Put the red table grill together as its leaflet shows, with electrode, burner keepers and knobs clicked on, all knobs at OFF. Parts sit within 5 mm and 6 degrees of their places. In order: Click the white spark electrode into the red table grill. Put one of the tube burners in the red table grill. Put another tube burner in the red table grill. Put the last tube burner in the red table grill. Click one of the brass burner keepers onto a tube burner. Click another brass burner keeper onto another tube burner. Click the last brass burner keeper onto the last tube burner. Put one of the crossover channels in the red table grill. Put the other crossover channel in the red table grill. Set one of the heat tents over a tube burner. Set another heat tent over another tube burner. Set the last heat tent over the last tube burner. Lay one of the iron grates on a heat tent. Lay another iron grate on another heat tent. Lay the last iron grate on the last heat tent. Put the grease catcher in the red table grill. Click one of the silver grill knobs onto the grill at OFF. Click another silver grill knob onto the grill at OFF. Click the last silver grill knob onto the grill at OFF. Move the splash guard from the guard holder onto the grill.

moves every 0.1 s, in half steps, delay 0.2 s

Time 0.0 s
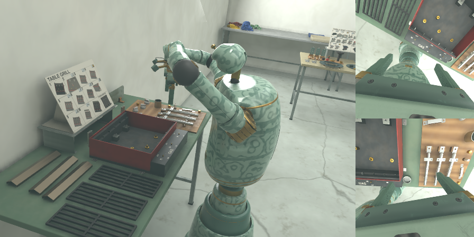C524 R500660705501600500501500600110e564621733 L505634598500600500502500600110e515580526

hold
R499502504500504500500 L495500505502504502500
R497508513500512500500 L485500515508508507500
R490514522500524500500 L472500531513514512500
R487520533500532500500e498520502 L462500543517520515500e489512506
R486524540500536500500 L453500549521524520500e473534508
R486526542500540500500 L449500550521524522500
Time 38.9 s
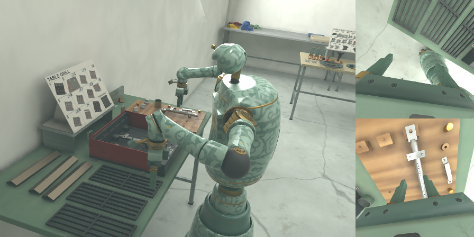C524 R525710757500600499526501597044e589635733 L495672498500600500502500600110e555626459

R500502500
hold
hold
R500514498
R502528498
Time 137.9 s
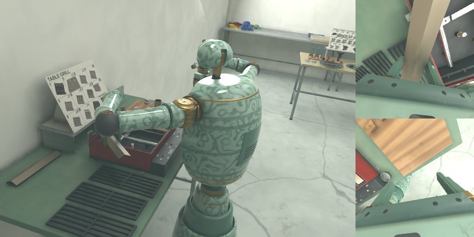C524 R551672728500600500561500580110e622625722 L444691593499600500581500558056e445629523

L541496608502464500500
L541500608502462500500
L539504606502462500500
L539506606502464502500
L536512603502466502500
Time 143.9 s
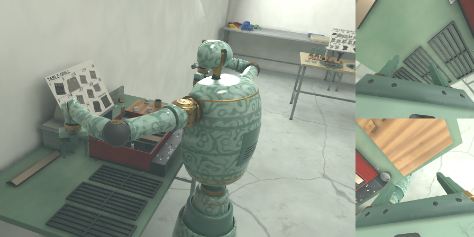C524 R551672728500600500561500580110e622625722 L405691546501600501597499523078e461632499

L449524415498526502500
L465526440498518502500
L480526465498510500500
L491516488
L497506497
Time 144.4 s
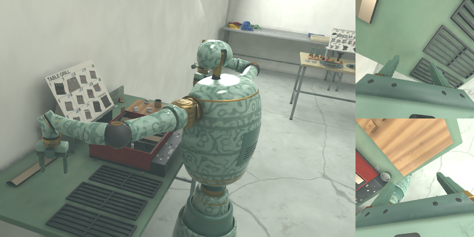C524 R551672728500600500561500580110e622625722 L393697525501600500600499501078e460633500

L500500500500500502500
hold
hold
hold
hold
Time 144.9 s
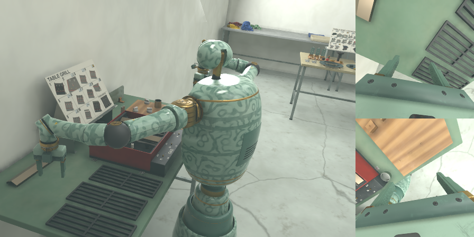C524 R551672728500600500561500580110e622625722 L393698524500600500600500500078e460633500

L500498502
hold
hold
L500500500
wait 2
B499503495
B498510484
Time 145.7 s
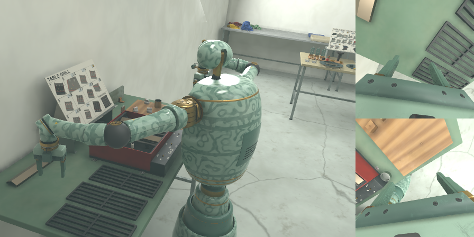C524 R551672728500600500561500580110e622625722 L392698525500600500600500500078e460633500

B496520469
B493530454
B492537442
B492541435
B492542434
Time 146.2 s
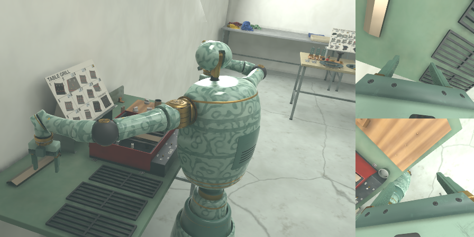C524 R566672716500600500572500569110e633625703 L378698539500600500599500485078e444633504

B492541437
B493535445
B494527458
B496517473
hold
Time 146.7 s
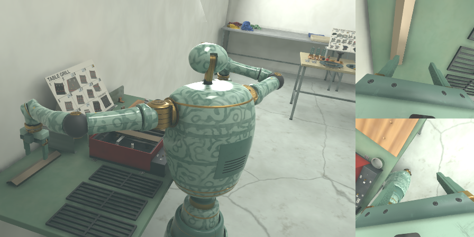C524 R581672698500600501584500554110e646625670 L363698561500600500594500466078e419633515

hold
hold
hold
hold
hold
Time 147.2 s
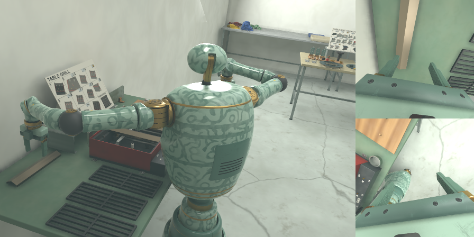C524 R582672698500600500585500553110e646625666 L362698563500600500594500465078e417633516

hold
L486514501
L469532500
L455554501502500502500
L449566501
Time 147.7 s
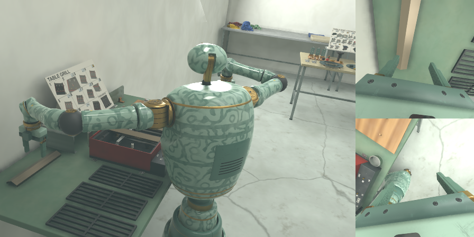C524 R582672698500600500585500553110e646625667 L359701563500600500594500465078e416634520

L457558501
L472540502
L485520499
L496506499
L500500498500498502500
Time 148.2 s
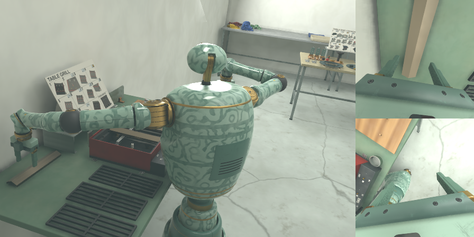C524 R582672698500600500585500553110e646625667 L350714563500600501594501466078e413640532

L500498500
hold
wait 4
L500500498
hold
hold
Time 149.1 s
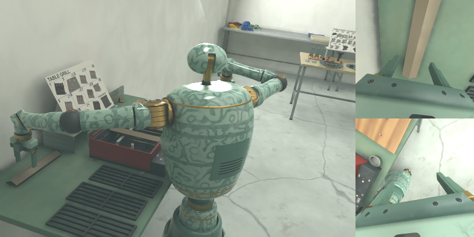C524 R582672698500600500585500553110e646625667 L350714563499600501594501466078e413640531

hold
L507506515
L513514534
L517524554
L522532563500502498500
L516538548
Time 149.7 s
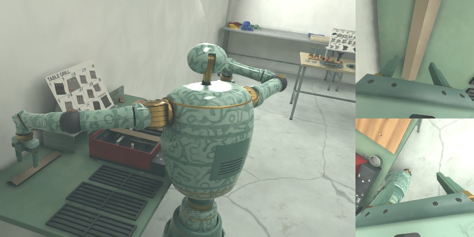C524 R582672698500600500585500553110e646625667 L352716569499600501594501466078e413641534

L509542525
L504538507
L502530502
L500516498
hold
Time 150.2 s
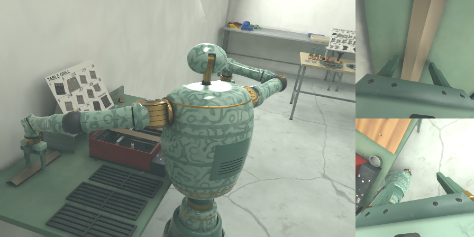C524 R582672698500600500585500553110e646625667 L355726576500600501594500466078e413646541

hold
hold
L500498500498500500460
L500498500498500500460
L502500500500500500460
L502500498500500500490
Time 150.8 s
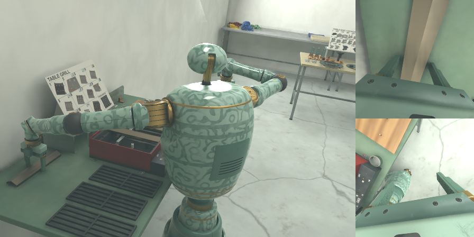C524 R582672698500600500585500553110e646625667 L354727576500600500594500465060e413647542

L500490498500500500490
L500472500500500500490
L509446494502496500500
L523424483500488500500
L543416470500480500500
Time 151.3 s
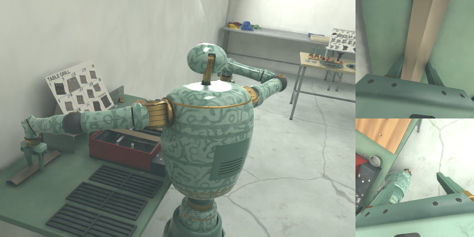C524 R582672698500600500585500553110e646625667 L355724576500600500594500466056e413644538

L563420460500474500500
L579428457502468498500
L587436459502464498500
L595444468499462496500
L601450476499462496500
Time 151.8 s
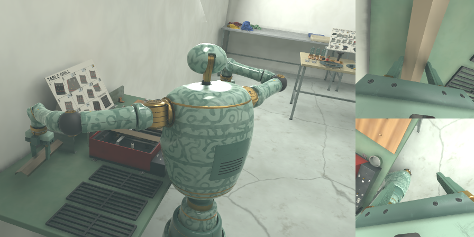C524 R582672698500600500585500553110e646625667 L371702566498600501600502491056e419633512

L606456490500460498500e536492439
L607460502500460498500
L606464516502460498500
L602468529502462498500
L599472540500462498500
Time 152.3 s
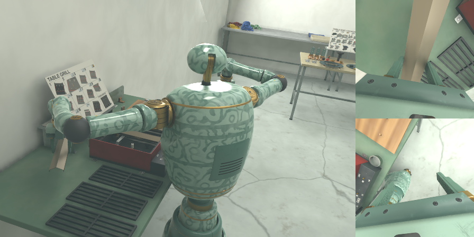C524 R582672698500600500585500553110e646625667 L398691564499600501596501527056e428630498

L594476549500460498500
L590478559500460498500
L585480566502462498500
L582484570502462498500
L579488573500460498500
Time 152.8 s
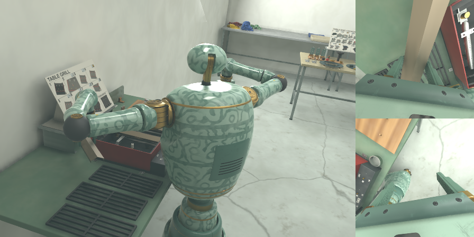C524 R582672698500600500585500553110e646625667 L420686575499600500582501557056e423630505

L574492578500460498500e454508600
L570498581502462500500e462506608
L567502584502462500500
L567512584502462500500
L560526581500464500500
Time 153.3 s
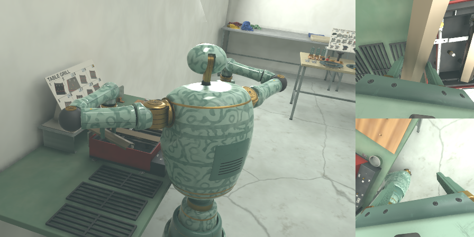C524 R582672698500600500585500553110e646625667 L440684595499600500557500582056e413633531

L553544577500466500500
L539552557502474500500
L523548530504486499500
L508532509
L502514502
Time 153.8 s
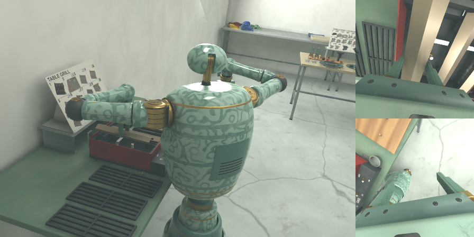C524 R582672698500600500585500553110e646625667 L453694614499600500531501595056e412638554

hold
hold
L500498498
L501502496500500498500
L502510491500502498500
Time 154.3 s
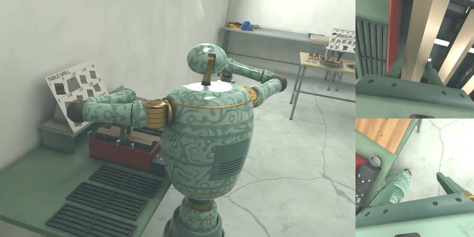C524 R582672698500600500585500553110e646625667 L453697614499600501530499595056e412640555

L500516492500502498500
L501518494
L502518498
L502520500
L500522500
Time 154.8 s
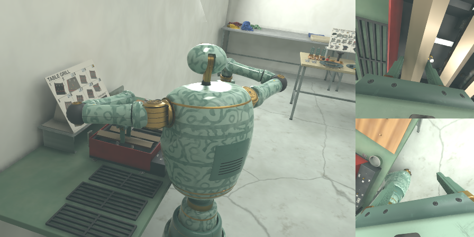C524 R582672698500600500585500553110e646625667 L454702613501600500531499595056e412642553

L500526498
L500524498
L500520500
L502514500
hold
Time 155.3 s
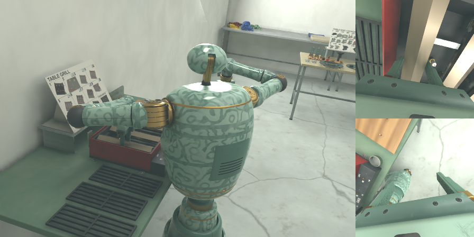C524 R582672698500600500585500553110e646625667 L453708613501600500531499595056e413646553

hold
L502504498500500500514
hold
hold
L500500500
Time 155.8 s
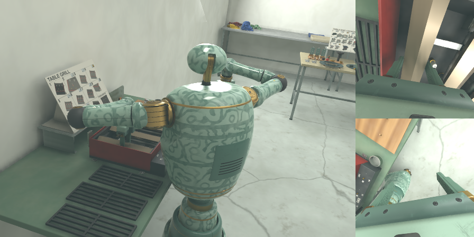C524 R582672698500600500585500553110e646625667 L454709613501600501531499595070e413646553

L500496500
L500482500
L500466498
L495452497500504500500
L490442492500508500467
L478440482500518500500
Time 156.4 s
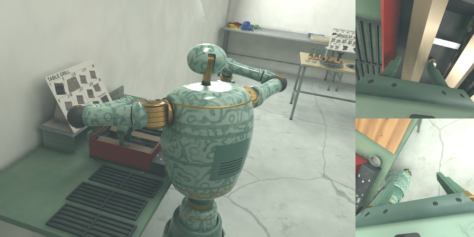C524 R582672698500600500585500553110e646625667 L453704613501600501531499595070e412643553

L465446471498530500500
L458460466498536500500
L458474464500536500500
L458484464500534500500
L458488464498534500500
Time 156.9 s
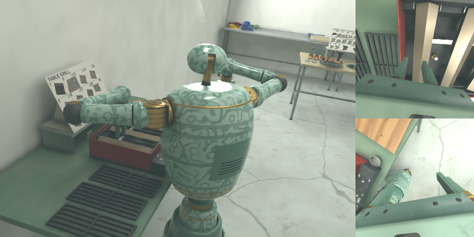C524 R582672698500600500585500553110e646625667 L444691606500600501555499584037e412636541

L458492466498536500500
L458498466498536500500
L460502466498534500500
L463504469500530500500
L473508477500522500500
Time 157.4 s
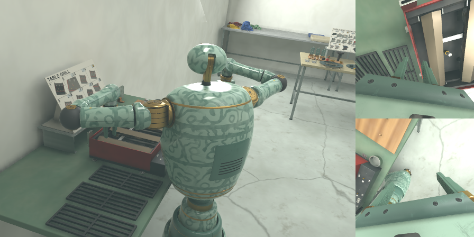C524 R582672698500600500585500553110e646625667 L434689598500600500577500564037e414635527

L483510485500514502500
L492506493
L498500498500502500500
hold
hold
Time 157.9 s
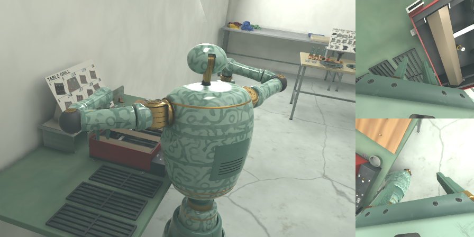C524 R582672698500600500585500553110e646625667 L429691594500600500585500552037e415635523

hold
B500496506
B500489517
B501481530
B501473542
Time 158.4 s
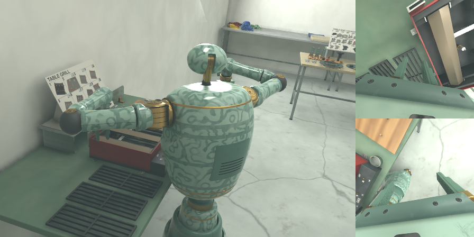C524 R580672700500600500583500556110e646625670 L430691591500600500583500555037e418635521

B502466553
L502500500 B503460562
B503456570
B503452575
B504450578
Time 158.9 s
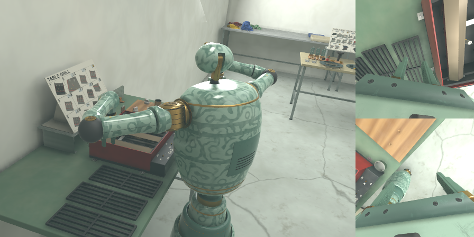C524 R565672716500600500569500573110e637625698 L443691577500600500570500572037e443635507

B504449579
B504450578
B504453574
B503456569
B503461561
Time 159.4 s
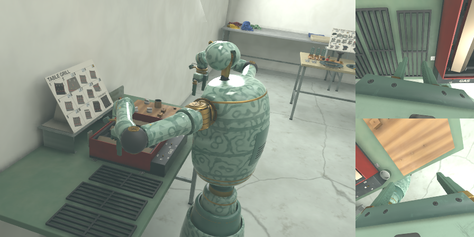C524 R544672730500600500548500588110e615625734 L461691565500600500549500587037e483635496

B502467551
B501474540
B500481529
B500490516
hold
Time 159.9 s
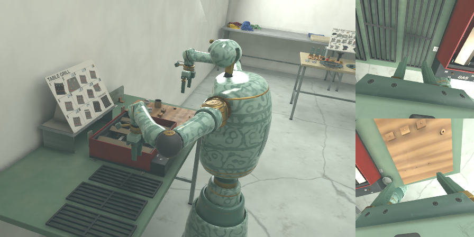C524 R528672737500600500532500595110e597625753 L474691559500600500533500594037e508635495

hold
hold
hold
hold
hold
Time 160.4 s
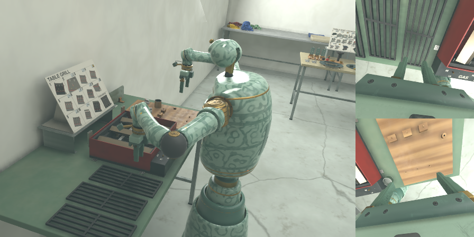C524 R527672737500600500531500595110e596625754 L475691559500600500532500595037e510635495

hold
L502516502
L503534503
L505558503
L505574503500498502500
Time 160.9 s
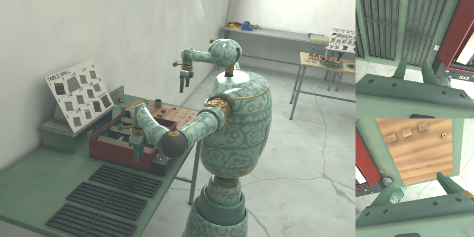C524 R527672737500600500531500595110e596625753 L475695559500600500533500595037e509636495

L505580505
L506574507
L503556505
L502534502
L502516500
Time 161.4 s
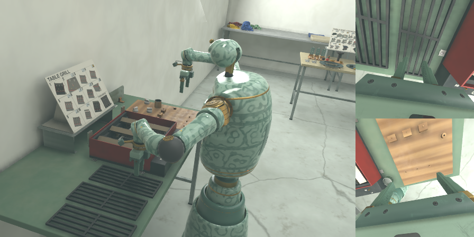C524 R527672736500600500531500595110e596625753 L476713561500600500532500595037e507642497

hold
hold
hold
L489506504
L475516509
L460530513
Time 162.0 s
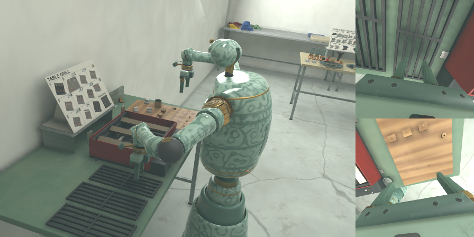C524 R527672736500600500531500595110e596625753 L475716561499600500532500595037e507643498

L452538514500500502500
L464540512
L477538509
L487528505
L489516504
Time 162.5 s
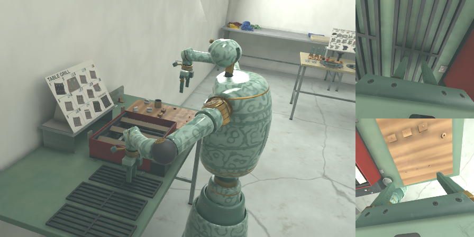C524 R527672736500600500531500595110e596625753 L466725564499600500532500595037e501649504

L492506502
L496500501
hold
hold
L498498500502500502463
hold
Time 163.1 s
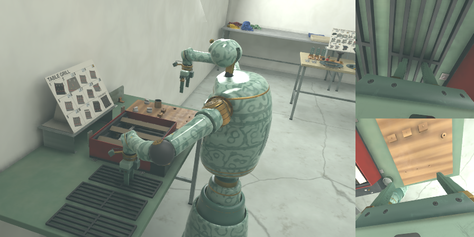C524 R527672736500600500531500595110e596625753 L465728565499600500532500595037e500650505

L498498500500500500500
hold
L498490500
L498472500
L498446502
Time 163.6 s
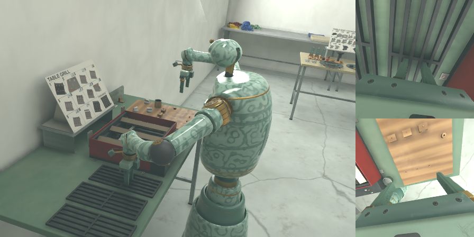C524 R527672736500600500531500595110e596625753 L465728565499600501532499595032e500650505

L499420506
L501396512
L501384522
L502386536
L503392551e472464520
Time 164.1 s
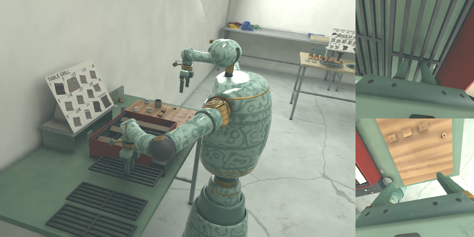C524 R527672736500600500531500595110e596625753 L465708567500600500531500595032e499643504

L506400566e460464535
L508410578e453466549
L511424590e448470562
L511436598e446470573
L512450604e448470581
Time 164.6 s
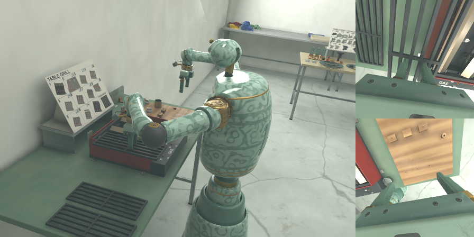C524 R527672736500600500531500595110e596625753 L467686584500600500531500595032e489635515

L513460608e452474590
L513470610e457478597
L513478610503500503500e466482599
L515488609e473488602
L515492609e479492605
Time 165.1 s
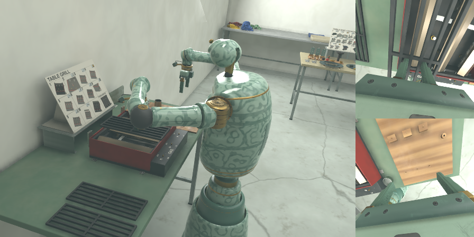C524 R527672737500600500531500595110e596625753 L470679614500600500531500595032e477629540

L513500610e486498609
L513504610e495502603
L515510607e502508606
L515514607e510512604
L512520606e518516603
